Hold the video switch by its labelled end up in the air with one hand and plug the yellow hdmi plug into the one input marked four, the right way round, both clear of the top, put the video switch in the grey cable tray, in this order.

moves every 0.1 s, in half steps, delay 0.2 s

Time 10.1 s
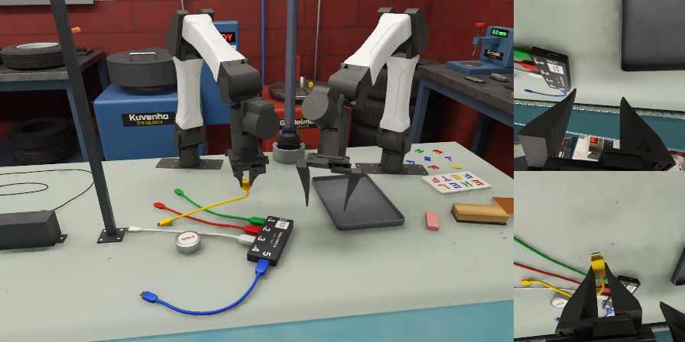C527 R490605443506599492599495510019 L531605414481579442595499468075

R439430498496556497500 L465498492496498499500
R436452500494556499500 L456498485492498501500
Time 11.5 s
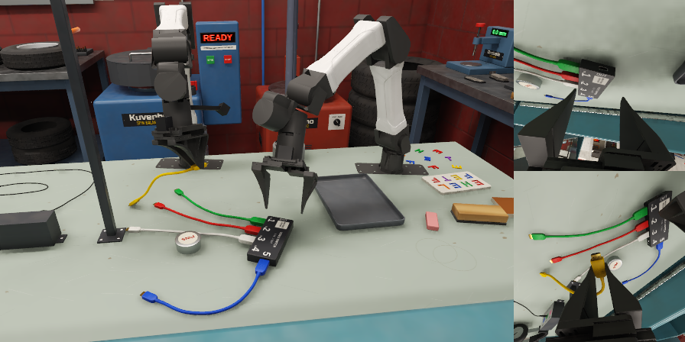C527 R465592435507597475580479444019 L510608417480579442595500467075

L480498486495498505500
L479514491496508502500
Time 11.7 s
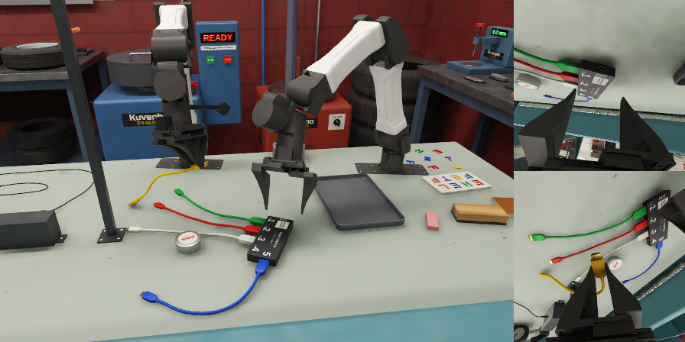C527 R465592435508597475580479443019 L510608417480579441595500468075

L477534493498518500500
L474550485498522500500
L475564481498522500500
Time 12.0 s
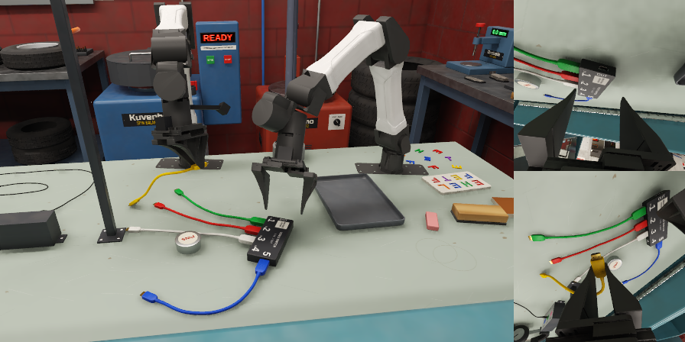C527 R465592435508597475580479443019 L510608417479578441595500468075

L482574482502516498500
L490574485
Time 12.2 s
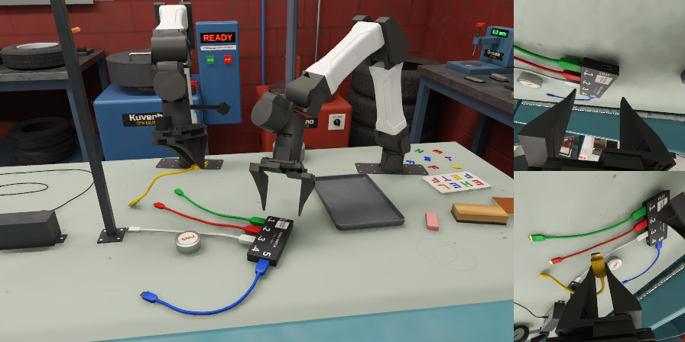C527 R465592435508597475580479443019 L508609415477577441593501464075

L498562488504506498500
L503548492504504498500
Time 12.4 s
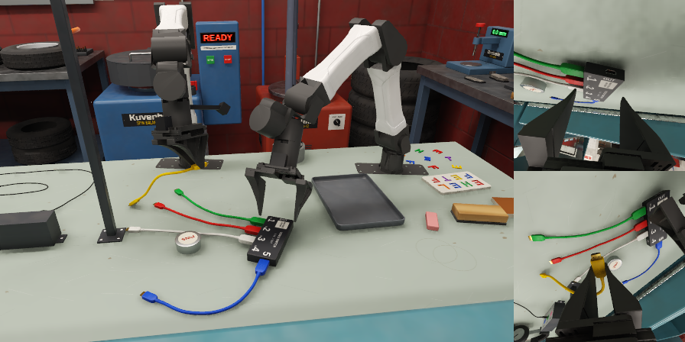C527 R465592435508597475580479443019 L507614415475577441592500461075

L503538496
hold
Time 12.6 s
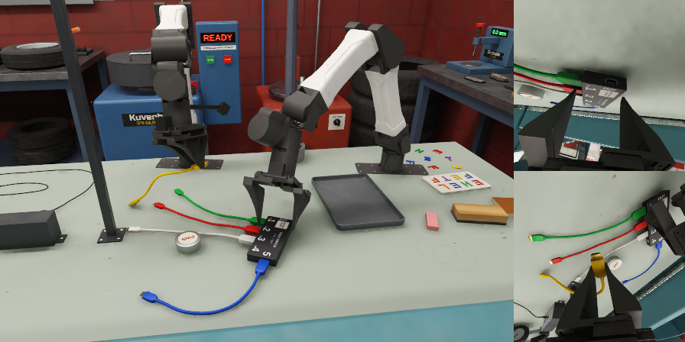C527 R465592435508597475580479443019 L507617414475577442592500460075

hold
hold
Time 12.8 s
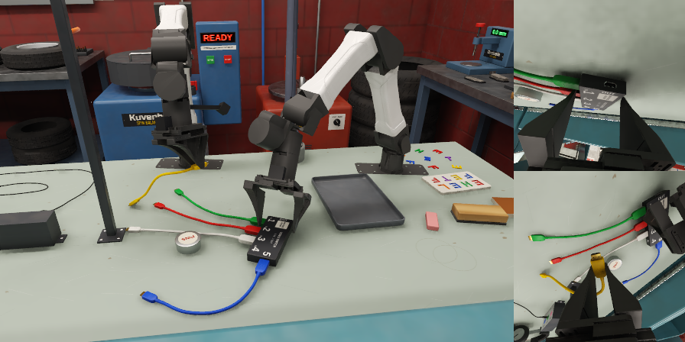C527 R465592435508597475580479443019 L507617413475577442592500460075

hold
L502528502504502498460
L502528502504502498460
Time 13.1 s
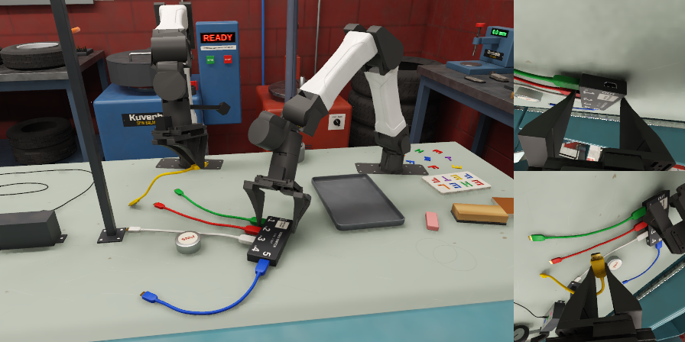C527 R465592435508597475580479443019 L507617413475577442592500460075

L504528499504502498460
L504528501504502498490
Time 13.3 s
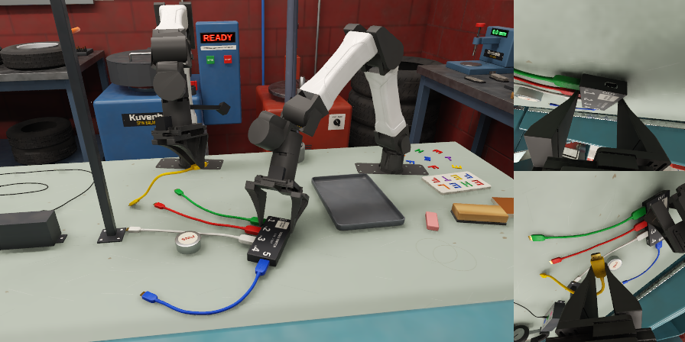C527 R465592435508597475580479443019 L506617413475577442591500460059

L504528501504502498490
L504528501504502498490
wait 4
L496488499500500502500
R502478498 L490450499495498507500
R500472498495508495500 L493420505493494507500
R494464499493512495500 L496394513491490507500
R482446500489522495500 L504374520489482507500
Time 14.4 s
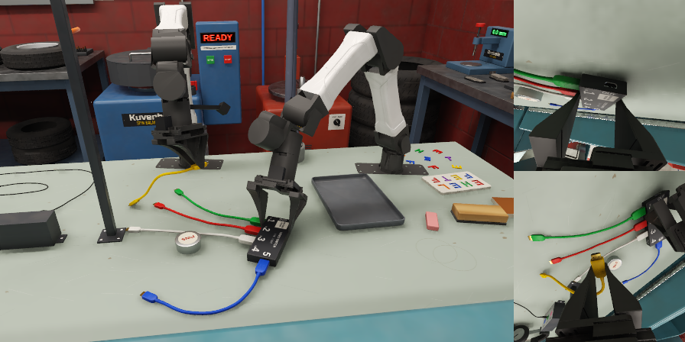C527 R465592435508597475580479443019 L506617413475577442591500460059

R468424504485532496500 L507358523485474508500
R455404510483542496500 L511356523481466508500
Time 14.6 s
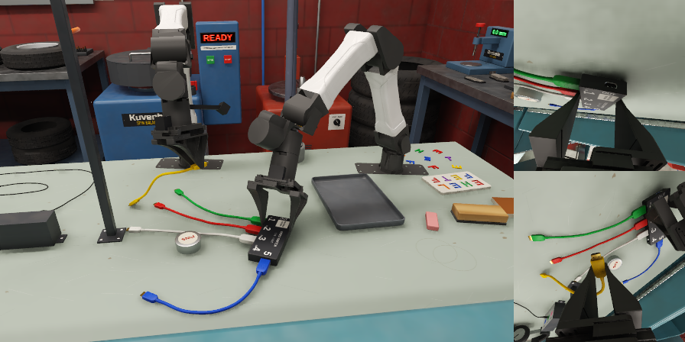C527 R465591434508596475579478442019 L507616415477579443592499460059

R448394517481550494500 L517366524478460505500
R455396524484552488500 L518392532477456497500
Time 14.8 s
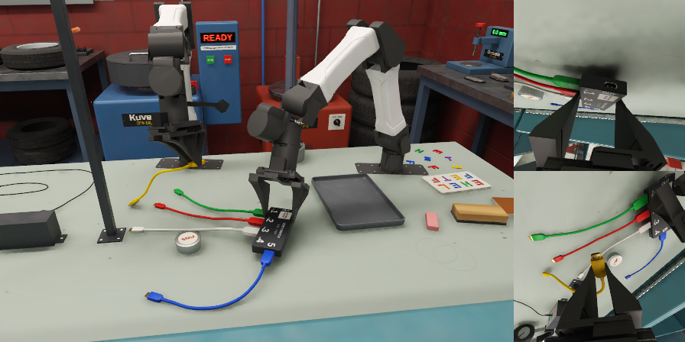C527 R463588434507596471575476438019 L508610418479579442593497463059

R466408531490552481500 L515414540477456491500
R479426529495550476500 L502418550472460489500
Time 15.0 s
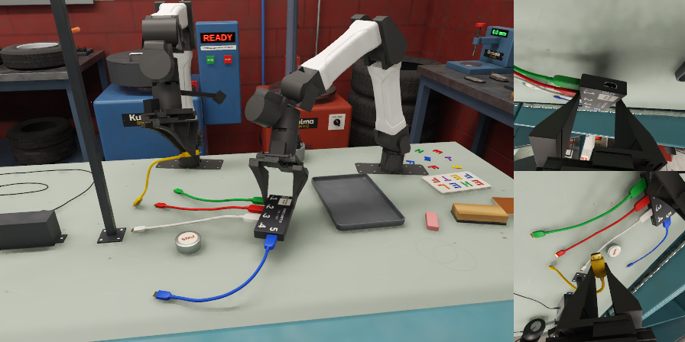C527 R459580434505594465567471432019 L508603421484577439595496470059

R488442518497550474500 L485416558465466492500
R491462491499552474500 L465420557457470495500
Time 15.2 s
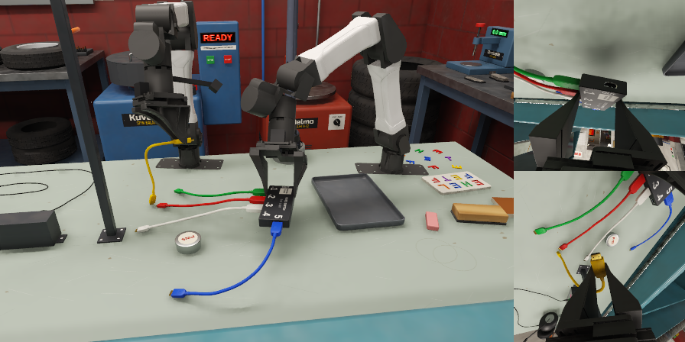C527 R456574435503592461558466426019 L509600425491576436597492477059

R492480465497554476500 L446434551454474500500
R498498450497556480500 L428448539450476506500
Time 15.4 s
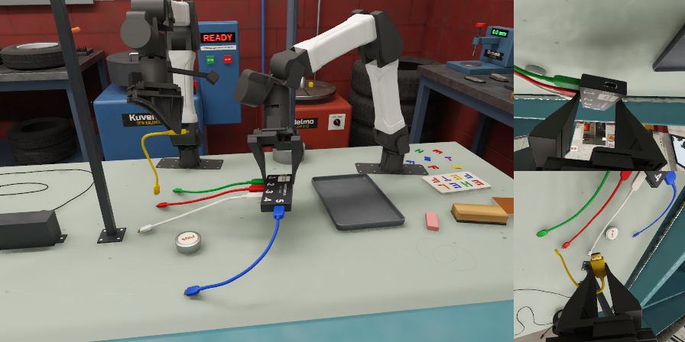C527 R454571436503592460548463420019 L507594431496573432598490483059

R507518441498556486500 L415458527447478515500
R511526428497556488500 L406460518444480523500
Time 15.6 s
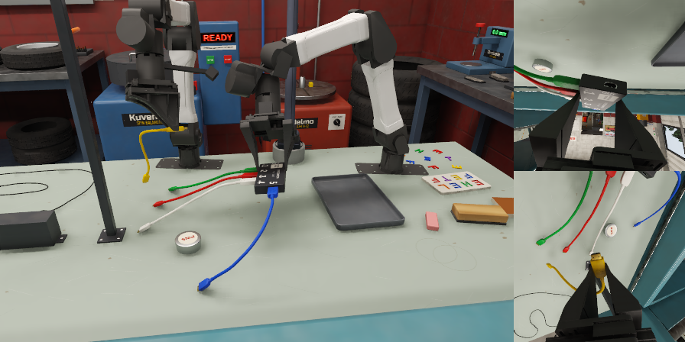C527 R454570435503591460537462415019 L502591437498568426598487486059

R512532420493556491500 L401462513445482529500
R511538426493550493500 L410462509451484530500
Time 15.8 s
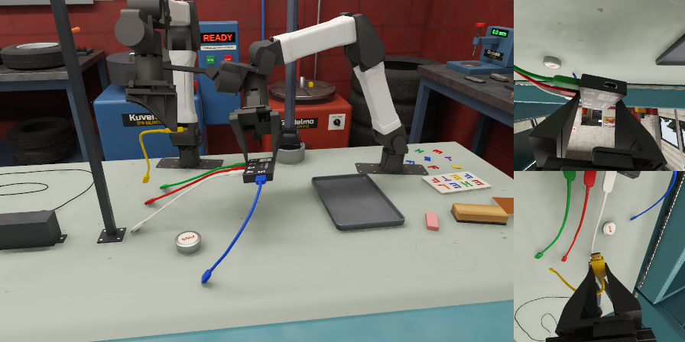C527 R454571432502592460526461412019 L495590440499561421599488490059

R508542433491544495500 L426464503457488528500
R507540445 L453466496
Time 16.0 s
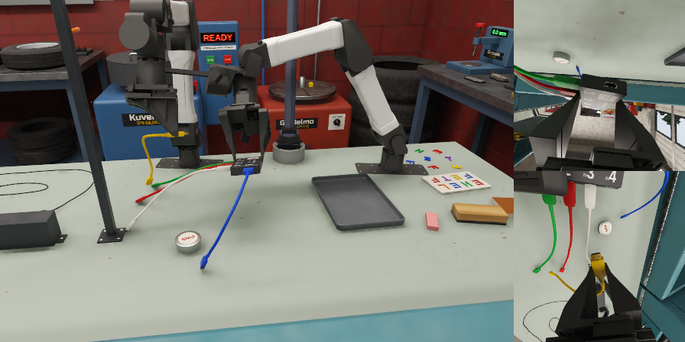C527 R456573428500592460516460410019 L488590443499554416599492493059

R505534457
R502524468
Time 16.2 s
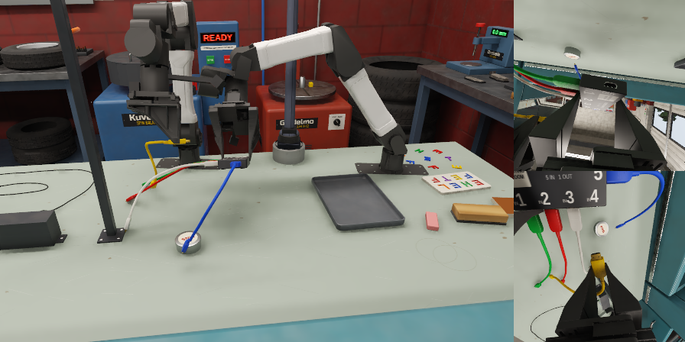C527 R457575425498591459507460409019 L482589445497548413600497495059

L490468485
R499512480
